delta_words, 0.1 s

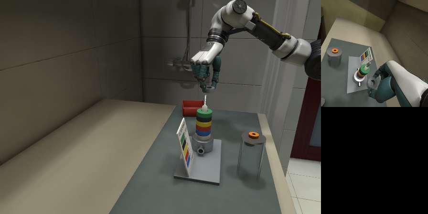R 151 211 710, 7 99 -9, -76 0 -65, 16, tips 15 25 124, 15 68 125, 7 45 63, -10 42 57, -21 41 52. Base. Camera 410, 0 37 93, 100 1 0

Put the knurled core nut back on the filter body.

R left 14 up 35 near 37 ccw 5 close 15t501511498i501490498m500500500r500500500l500501499 B500500500
